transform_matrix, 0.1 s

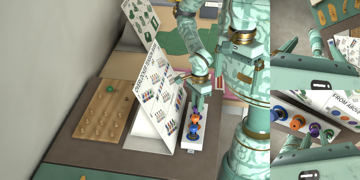R 109 -220 82, 0 0 -100, -27 -96 0, 30. L 388 134 468, 0 0 -100, 0 -100 0, 110. Base. Camera 1264 729 1080, -56 -64 -53, -75 66 -1
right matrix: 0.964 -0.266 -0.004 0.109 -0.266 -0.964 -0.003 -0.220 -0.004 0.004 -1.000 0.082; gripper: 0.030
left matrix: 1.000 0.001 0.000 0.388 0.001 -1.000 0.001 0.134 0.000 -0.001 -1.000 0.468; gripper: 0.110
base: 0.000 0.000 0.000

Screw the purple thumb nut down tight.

right matrix: 0.875 -0.484 -0.005 0.110 -0.484 -0.875 -0.001 -0.219 -0.004 0.004 -1.000 0.082; gripper: 0.021
left matrix: 1.000 0.001 0.000 0.389 0.001 -1.000 0.001 0.134 0.000 -0.001 -1.000 0.467
